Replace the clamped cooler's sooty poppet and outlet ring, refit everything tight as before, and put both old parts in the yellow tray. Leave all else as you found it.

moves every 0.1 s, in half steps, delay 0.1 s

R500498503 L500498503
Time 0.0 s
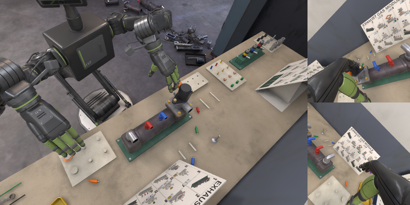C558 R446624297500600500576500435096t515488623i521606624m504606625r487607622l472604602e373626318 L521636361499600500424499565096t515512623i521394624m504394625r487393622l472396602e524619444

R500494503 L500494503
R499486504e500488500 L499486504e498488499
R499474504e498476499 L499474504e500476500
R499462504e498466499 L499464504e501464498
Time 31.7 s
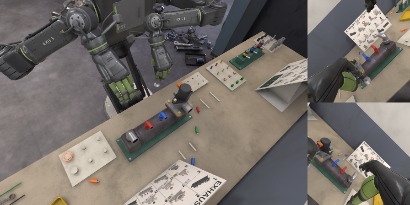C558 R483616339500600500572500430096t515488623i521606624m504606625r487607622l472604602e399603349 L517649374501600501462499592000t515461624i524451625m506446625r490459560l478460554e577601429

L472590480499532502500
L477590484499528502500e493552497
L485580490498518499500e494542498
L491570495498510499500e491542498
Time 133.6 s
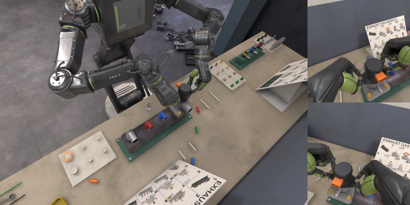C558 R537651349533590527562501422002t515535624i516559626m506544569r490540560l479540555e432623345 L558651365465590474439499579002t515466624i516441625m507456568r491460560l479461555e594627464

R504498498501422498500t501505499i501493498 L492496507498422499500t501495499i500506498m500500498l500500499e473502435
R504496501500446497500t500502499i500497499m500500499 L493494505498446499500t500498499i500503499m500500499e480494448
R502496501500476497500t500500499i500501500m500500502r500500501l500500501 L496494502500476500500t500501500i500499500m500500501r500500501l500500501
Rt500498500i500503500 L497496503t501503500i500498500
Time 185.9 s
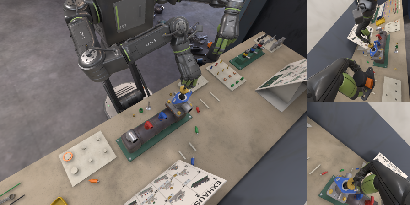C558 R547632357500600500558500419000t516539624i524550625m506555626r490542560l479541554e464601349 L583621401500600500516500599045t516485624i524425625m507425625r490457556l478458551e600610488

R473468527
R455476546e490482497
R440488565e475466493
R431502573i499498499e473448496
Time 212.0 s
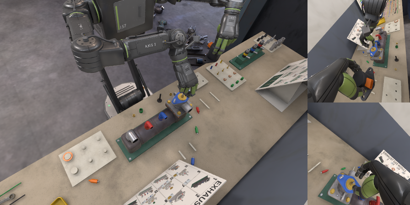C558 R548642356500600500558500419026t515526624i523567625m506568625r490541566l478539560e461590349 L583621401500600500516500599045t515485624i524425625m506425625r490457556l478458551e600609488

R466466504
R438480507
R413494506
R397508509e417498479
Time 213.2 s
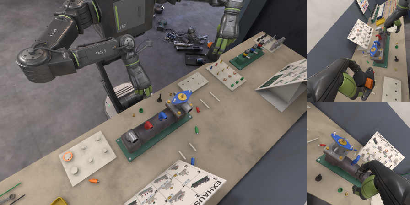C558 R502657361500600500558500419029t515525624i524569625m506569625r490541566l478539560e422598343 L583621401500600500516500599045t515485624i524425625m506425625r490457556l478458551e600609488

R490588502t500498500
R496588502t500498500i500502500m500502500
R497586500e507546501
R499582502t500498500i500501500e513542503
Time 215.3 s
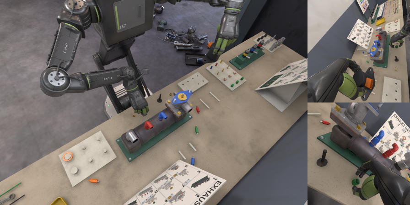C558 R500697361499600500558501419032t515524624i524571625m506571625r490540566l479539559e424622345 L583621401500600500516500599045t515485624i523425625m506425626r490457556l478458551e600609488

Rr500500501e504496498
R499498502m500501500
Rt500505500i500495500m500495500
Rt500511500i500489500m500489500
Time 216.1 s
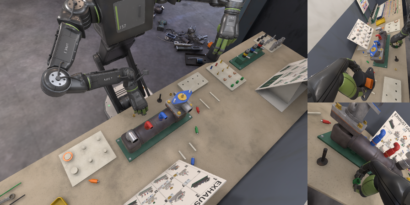C558 R500698362500600500558501419017t515531624i524563625m506564625r490540565l479539559e425622344 L583621401500600500516500599045t515485624i523425625m506425626r490457556l478458551e600609488

Rt500506499i500497500m500496499r500500497
Rr500500497l501500497
Rr500500497
Rt500506499i499497499m500496499r500500497l501501498
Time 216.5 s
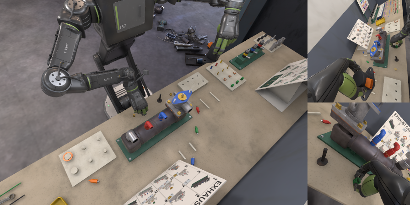C558 R500698362500600500558500419015t516532624i524561625m506563625r490540561l479539555e425622344 L583621401500600500516500599045t515485624i523425625m506425626r490457556l478458551e600609488

Rm500495499r500500497l500501498
R497496500r500501498
R497484500
R499470502t500507498r499501499l500501499
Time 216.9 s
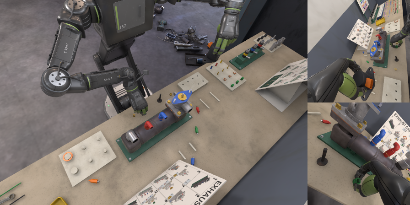C558 R500698361499600500558501419015t515532625i523561625m506562626r491541559l479540553e425622344 L583621401500600500516500599045t515485624i523425625m506425626r490457556l478458551e600609488

R499458502
R499444502
R497424500r500501499e494456495
R497410500e492446494
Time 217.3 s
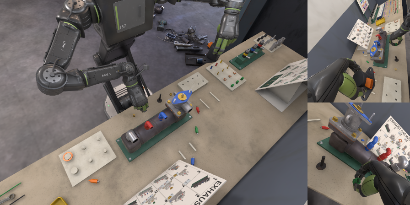C558 R500685361500600500558500419014t516532624i523561625m506562626r490541558l478541552e423615343 L583621401500600500516500599045t515485624i523425625m506425626r490457556l478458551e600609488

R499402502e491444495
R496398502e491442498 Lm500514495
R497396500e487440500
R499398502e490442502
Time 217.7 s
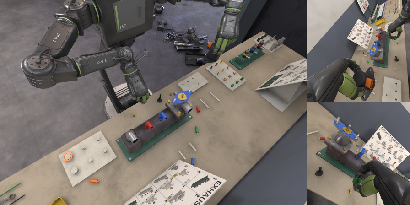C558 R500663361500600500558500419014t516532624i523561625m506562626r490542558l479541552e420602343 L583621401500600500516500599045t515485624i523425625m506425625r490457556l478458551e600609488

R504398501
R513402500
R535410498
R558426495
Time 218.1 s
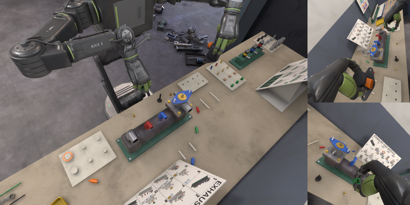C558 R502644361500600500558500419014t516532624i523561625m506562626r490542558l479541552e420593344 L583621401500600500516500599045t515485624i523425625m506425625r490457556l478458551e600609488

R579452495e574470501
R592476492e583480503
R597492491e589490508
R597496491
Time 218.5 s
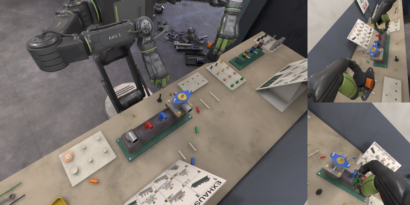C558 R524636359499600501558501419014t516532624i523561625m506562626r490542558l479541552e440586345 L583621401500600500516500599045t515485624i523425625m506425625r490457556l478458551e600609488

R596498493t499506498
R592500492
R573512492
R553522494
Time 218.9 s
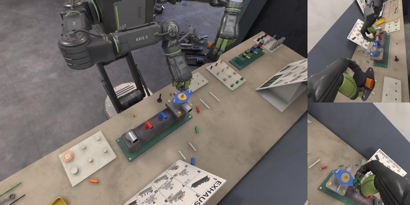C558 R544637357499600500558501419015t515532624i523561625m506562626r490542558l479541552e458587348 L583621401500600500516500599045t515485624i523425625m506425625r490457556l478458551e600609488

R527528496
R506526499
R496516499
hold
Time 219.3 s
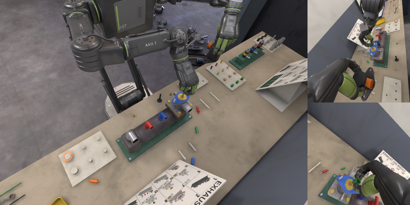C558 R548642356499600500558500419015t515532624i523561625m506562626r490542558l479541552e461591349 L583621401500600500516500599045t515485624i523425625m506425625r490457556l478458551e600609488

hold
hold
hold
hold
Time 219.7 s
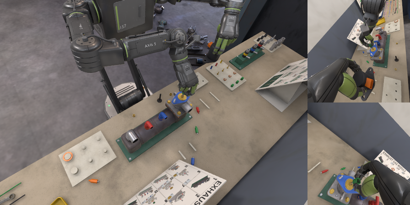C558 R548642356500600500558500419015t515532624i523561625m506562626r490542558l479541552e461591349 L583621401500600500516500599045t515485624i523425625m506425625r490457556l478458551e600609488

R496498502
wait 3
R497506500e502496501
R499514502e504504501
R497514503e503508500
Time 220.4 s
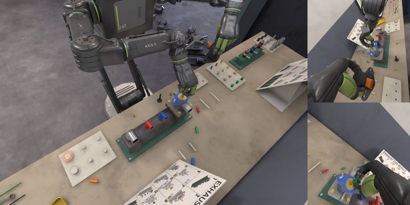C558 R548643356500600500558500419015t515532624i523561625m506562626r490542558l479541552e461590349 L583621401500600500516500599045t515485624i523425625m506425625r490457556l478458551e600609488

R496514502
R497512500
R497512500
R497512500
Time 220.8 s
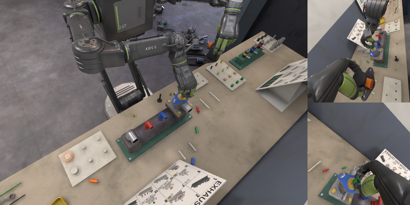C558 R548647356500600500558500419015t515532624i523561625m506562626r490542558l479541552e462592349 L583621401500600500516500599045t515485624i523425625m506425625r490457556l478458551e600609488

R496514502
R496512502
R497510500
hold
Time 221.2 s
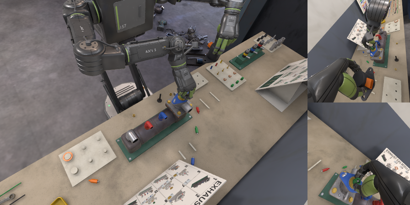C558 R548650356500600500558500419015t515532624i523561625m506562626r490542558l479541552e462594349 L583621401500600500516500599045t515485624i523425625m506425625r490457556l478458551e600609488

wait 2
Rt500503499i500499500m500498499
Rt500499500i500499500m500499500
Rt500498500i500502500m500502500
Rt500496500i500505500m500505500
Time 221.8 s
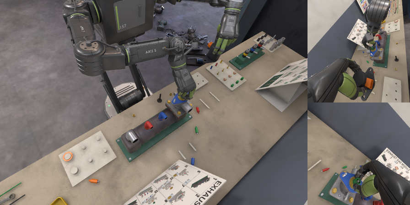C558 R548650356500600500558500419016t515531624i523561625m506562625r490542558l479541552e462594349 L583621401500600500516500599045t515485624i523425625m506425625r490457556l478458551e600609488

Rt500492500i500510500m500510500r500500502l500500502
Rm500508500r500500503l500500503
Rm500504500r500499504l500499503
Rr500500504l500500503
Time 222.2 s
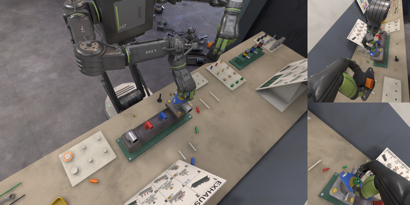C558 R548651356500600500558500419033t515523624i523570625m506571626r490542560l478541555e462594349 L583621401500600500516500599045t515485624i523425625m506425625r490457556l478458551e600609488

R497494500r500500502l500500502
R497484500r500500502l500500502
R496472502r500500502
R494462501
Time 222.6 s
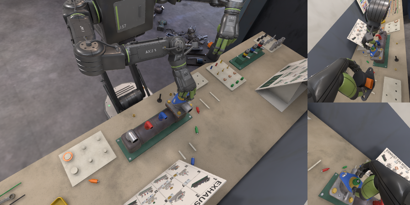C558 R548649356500600500558500419034t515522624i523571625m506571625r490541563l478540557e462593349 L583621401500600500516500599045t515485624i523425625m506425625r490457556l478458551e600609488

R496462499r500500502l500500501
R497470500r500499501
R497480500r500499501
Rl501499501
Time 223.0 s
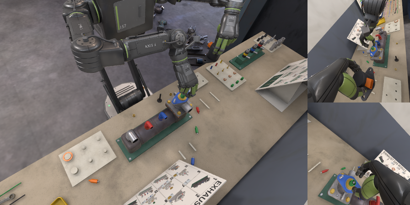C558 R548642356500600500558500419034t515522624i523571625m506571625r490541565l478540558e461590349 L583621401500600500516500599045t515485624i523425625m506425625r490457556l478458551e600609488

hold
hold
R496484502
R493470502e496482502
